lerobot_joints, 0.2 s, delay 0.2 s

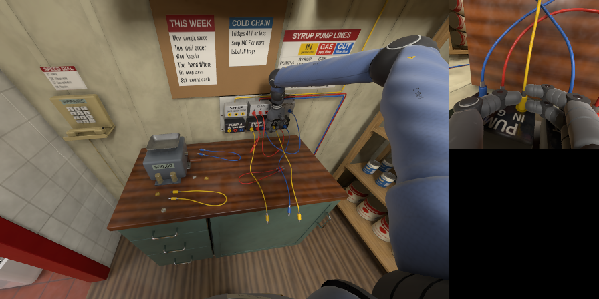R joints 109 36 -129 73 -69 10 32, 951 -467 1033, 11 -19 -98, -6 98 -20, 5, tips 0 -16 159, 15 10 160, -15 13 161. Torso joints 778. Base. Camera 143 -18 1602, 75 -10 -66, -13 -99 0
{"j1.pos": 109.4, "j2.pos": 35.9, "j3.pos": -129.0, "j4.pos": 73.4, "j5.pos": -69.4, "j6.pos": 9.8, "j7.pos": 32.1, "grip.pos": 3, "thumb_x.pos": 0.0, "thumb_y.pos": -15.5, "thumb_z.pos": 159.5, "index_x.pos": 15.2, "index_y.pos": 10.4, "index_z.pos": 159.9, "middle_x.pos": -15.2, "middle_y.pos": 12.6, "middle_z.pos": 161.0, "t1.pos": 778.0, "forward.pos": 0.0, "left.pos": 0.0, "turn_left.pos": 0.0}

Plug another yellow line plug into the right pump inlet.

{"j1.pos": 109.4, "j2.pos": 35.9, "j3.pos": -129.0, "j4.pos": 73.4, "j5.pos": -69.4, "j6.pos": 9.7, "j7.pos": 32.2, "grip.pos": 15, "thumb_x.pos": 0.0, "thumb_y.pos": -22.9, "thumb_z.pos": 158.3, "index_x.pos": 15.2, "index_y.pos": 22.0, "index_z.pos": 159.5, "middle_x.pos": -15.2, "middle_y.pos": 22.9, "middle_z.pos": 159.9, "t1.pos": 778.0, "forward.pos": 0.0, "left.pos": 0.0, "turn_left.pos": 0.0}
